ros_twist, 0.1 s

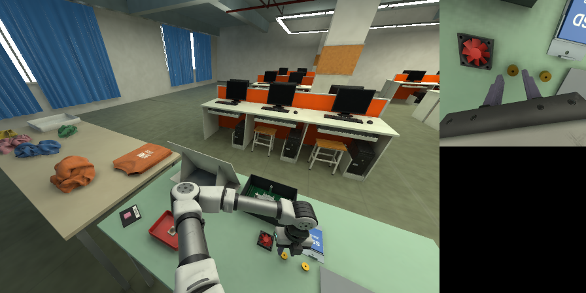R 572 -189 45, 0 0 -100, 9 -100 0, 36. Base. Camera 259 15 671, 85 14 -51, 16 -99 0

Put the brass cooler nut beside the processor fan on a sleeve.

twist: {linear: {x: 0.010, y: 0.001, z: -0.031}, angular: {x: 0.00, y: 0.00, z: 0.00}}
gripper: {position: 0.036}
cmd_vel: {linear: {x: 0.000, y: 0.000}, angular: {z: 0.00}}
